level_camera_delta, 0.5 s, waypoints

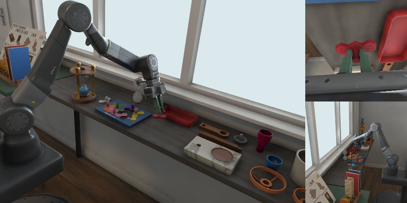R 82 517 1007, 33 92 -23, 56 0 83, 15. Base. Camera 604, 4 43 90, 100 -9 0

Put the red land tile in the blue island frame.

R465488520500433499485
